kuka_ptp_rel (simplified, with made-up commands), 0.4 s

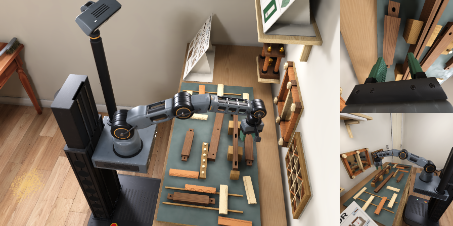R joints -8 60 41 -2 84 77, 665 82 117, -8 -4 -100, -93 -37 9, 52. Torso joints 502. Base. Camera 477 -956 1322, -13 68 -72, 99 16 -3

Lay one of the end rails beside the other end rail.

PTP_REL {A1 -1.13, A2 1.48, A3 -2.49, A4 -4.76, A5 0.11, A6 -40.80}
